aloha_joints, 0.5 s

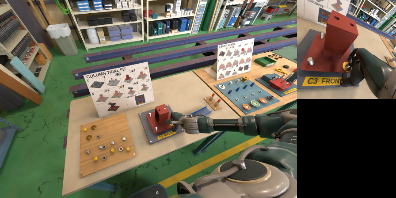R joints 28 78 -74 119 8 -45 103, 407 -292 895, 6 17 -98, 94 -34 -1, 29, tips 16 16 107, 16 77 107, 6 43 72, -10 41 62, -21 39 58. Torso joints 839. Base. Head -20 49. Camera 125 -32 1557, 61 -22 -76, -34 -94 0
[0.495, 1.362, -1.298, 2.083, 0.138, -0.794, 1.792, 0.30, 0.016, 0.016, 0.107, 0.016, 0.077, 0.107, 0.006, 0.043, 0.072, -0.010, 0.041, 0.062, -0.021, 0.039, 0.058, 0.839, 0.000, 0.000, 0.000, -0.349, 0.859]

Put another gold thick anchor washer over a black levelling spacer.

[0.517, 1.399, -1.282, 2.132, 0.190, -0.813, 1.762, 0.30, 0.016, 0.016, 0.107, 0.016, 0.077, 0.107, 0.006, 0.043, 0.074, -0.010, 0.040, 0.065, -0.021, 0.039, 0.059, 0.839, 0.000, 0.000, 0.000, -0.349, 0.859]
